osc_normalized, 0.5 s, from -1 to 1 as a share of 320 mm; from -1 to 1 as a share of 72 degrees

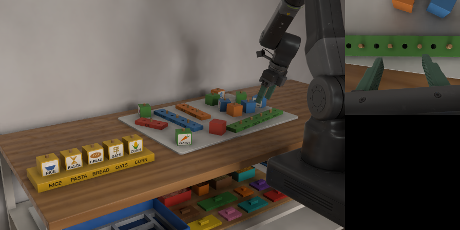R 484 -183 112, 33 9 -94, 26 -96 0, 60. Base. Camera -518 902 541, 79 -52 -33, -55 -83 1

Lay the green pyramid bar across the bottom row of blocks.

[0.008, 0.006, -0.004, -0.008, 0.020, 0.101, -0.09, 0.000, 0.000, 0.000]
